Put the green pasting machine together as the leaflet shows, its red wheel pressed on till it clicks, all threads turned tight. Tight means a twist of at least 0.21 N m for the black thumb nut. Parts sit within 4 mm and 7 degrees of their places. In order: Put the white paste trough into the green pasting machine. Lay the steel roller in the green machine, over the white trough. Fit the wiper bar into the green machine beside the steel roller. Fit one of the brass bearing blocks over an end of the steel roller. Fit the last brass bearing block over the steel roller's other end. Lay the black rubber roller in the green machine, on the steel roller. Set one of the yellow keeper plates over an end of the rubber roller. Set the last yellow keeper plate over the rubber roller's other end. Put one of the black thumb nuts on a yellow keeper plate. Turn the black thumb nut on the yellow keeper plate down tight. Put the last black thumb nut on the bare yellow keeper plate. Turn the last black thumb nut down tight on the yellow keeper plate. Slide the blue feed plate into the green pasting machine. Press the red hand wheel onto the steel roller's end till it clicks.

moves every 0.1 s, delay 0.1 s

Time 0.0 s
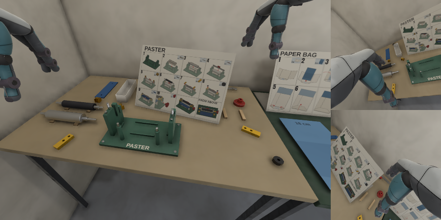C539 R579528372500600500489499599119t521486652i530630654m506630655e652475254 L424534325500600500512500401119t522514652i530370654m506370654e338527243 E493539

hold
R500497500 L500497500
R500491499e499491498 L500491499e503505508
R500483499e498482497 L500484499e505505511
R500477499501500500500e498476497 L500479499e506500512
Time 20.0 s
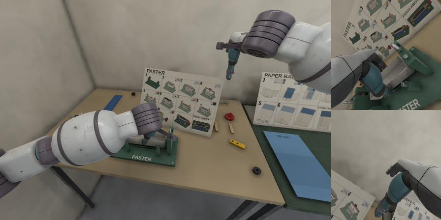C539 R569548395512587548520450584119t521486652i530630654m506630655e654540286 L479621358467594507481501402053t521483653i530410654m506410654e384588292 E493539

L500499500
hold
hold
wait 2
L501502500500499500500
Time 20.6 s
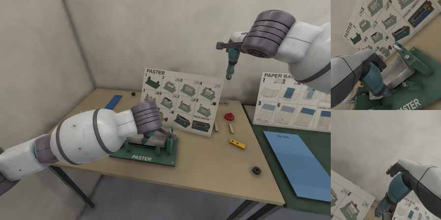C539 R569548395512587548520450584119t521486652i530630654m506630655e654540286 L479620358467594507481501402053t521483654i530410655m507410654e384587293 E493539

L501503501500499499500
L500506501500499499500
L499507501
L500508500
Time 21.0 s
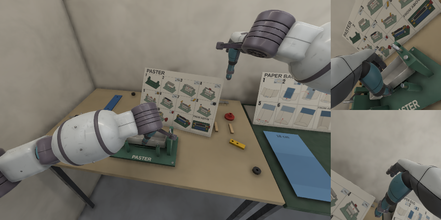C539 R569548395512587548520450584119t521486652i530630654m506630655e654540286 L479622358468594507482501402053t521483654i530410655m507410654e384588292 E493539

L500508500
hold
L500502500t501484498m500508497
hold
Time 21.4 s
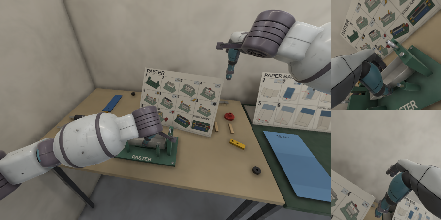C539 R569548395512587548520450584119t521486652i530630654m506630655e654540286 L479625358468594507483501402053t521483654i530410655m506410654e384590291 E493539

hold
Lt501492499i500504499m500504499
Lt499500500i500499500m500500501
Lt499500500m500499500
Lt499500500i500499500m500499500
Lt500501500i500499500m500499500
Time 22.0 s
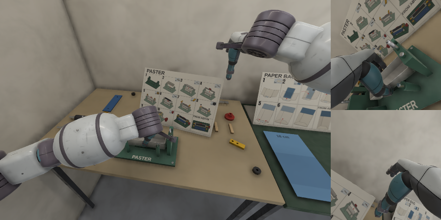C539 R569548395512587548520450584119t521486652i530630654m506630655e654540286 L479625358468594507483501402056t521485653i530409655m506409655e384590291 E493539

Li500499500m500499500
Lt500504500i500495500m500494500
Lt500506500i500489500m500489500
Li500489500m500488500
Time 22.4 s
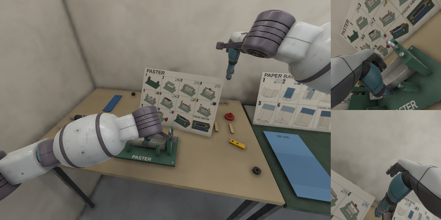C539 R569548395512587548520450584119t521486652i530630654m506630655e654540286 L479625358468594507483501402059t521487653i530407655m506407655e384590291 E493539

Lt500502500
Lt501499500
Lt501497500
L500495500
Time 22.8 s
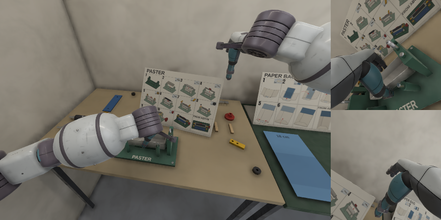C539 R569548395512587548520450584119t521486652i530630654m506630655e654540286 L479625358468594507483501402074t521490653i530396655m506396655e384590291 E493539

L500484500
L500474500e500487507
L500468500e500483509
L500465500e501483510
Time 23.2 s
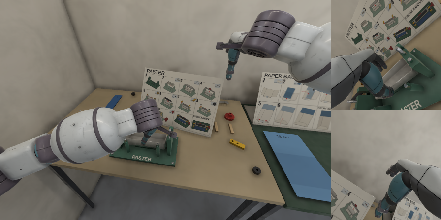C539 R569549395512587548520450584119t521486652i530630654m506630655e654540286 L479617358468594507482501402072t522489653i530396655m506395655e384587293 E493539

L500464500e502484510
L492464505500499499500e497483506
L478466513500498498500
L464471522499496496500
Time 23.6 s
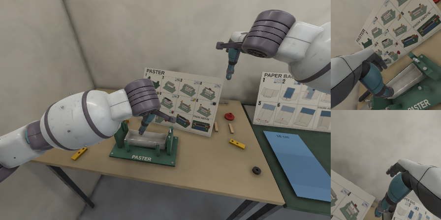C539 R569548395512587548520450584119t521486652i530630654m506630655e654540286 L476602359469595507483502401072t522489653i530396655m506395655e384580296 E493539

L455477528499495495500
L449482531499495494500e472487481
L448484532500495494500e473488480
L448484532500495494500e477490481
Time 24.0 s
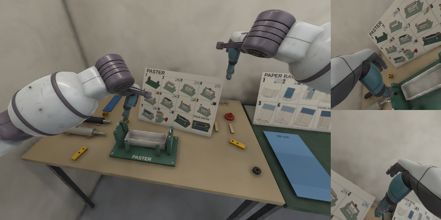C539 R569548395512587548520450584119t521486652i530630654m506630655e654540286 L457592371476597503490501400072t522489653i530396655m506395655e374574291 E493539

L448486532500495495500e480491483
L448486532500495495500e483491486
L449485532500495494500e486492489
L448485532501495494500e489492491
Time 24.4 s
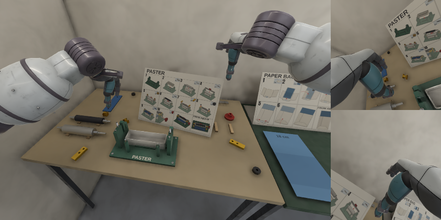C539 R569549395512587548520450584119t521486652i530630654m506630655e654540286 L435586385484599501498501400072t522489653i530396655m506395655e365570284 E493539

L448485532501495494500e491491493
L448485532500495495500
L449485531500495495500
L451487530501495495500
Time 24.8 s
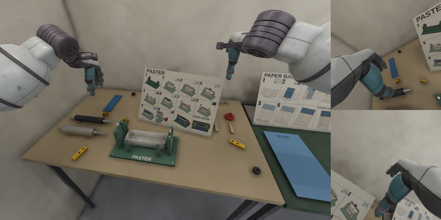C539 R569548395512587548520450584119t521486652i530630654m506630655e654540286 L413579398493600499505500400072t522489653i530396655m506395655e362566282 E493539

L454491528501495495500
L465498522501496497500
L481507513501498499500
L494511505
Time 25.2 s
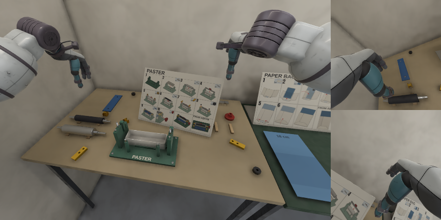C539 R569548395512587548520450584119t521486652i530630654m506630655e654540286 L396576409500600499511499401072t522489653i530396655m506395655e362563283 E493539

L499506501500500500500
hold
hold
hold
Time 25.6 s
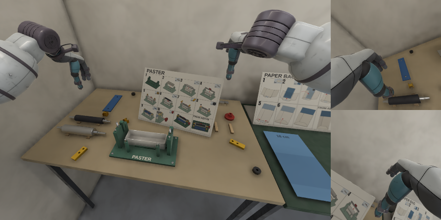C539 R569548395512587548520450584119t521486652i530630654m506630655e654540286 L395579409500600499511499401072t522489653i530396655m506395655e363564283 E493539

B499498501
B495492502
B490483505
B486476507
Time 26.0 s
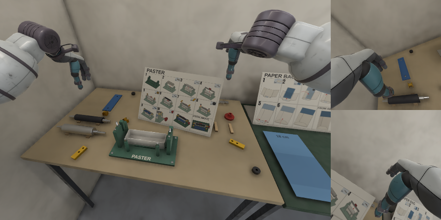C539 R569548395512587548520450585119t521486652i530630654m506630655e655540286 L396579409500600499511499401072t522489653i530396655m506395655e363564283 E493539

B484471508
B484471508
B486475508
B489482506
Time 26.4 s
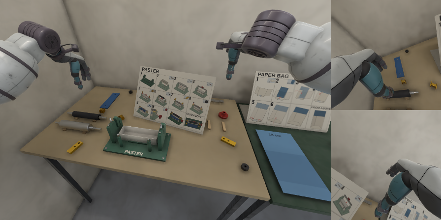C539 R569548395511587549520450584119t521486652i530630654m506630655e652540287 L395578409499600500511500401072t522489653i530396655m506395655e361564284 E493539

B494490503
hold
hold
hold
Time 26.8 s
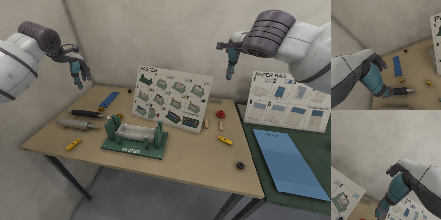C539 R569548395511587549520450584119t521486652i530630654m506630655e654540287 L395578409500600500511500401072t522489653i530396655m506395655e362564283 E493539

hold
hold
hold
hold
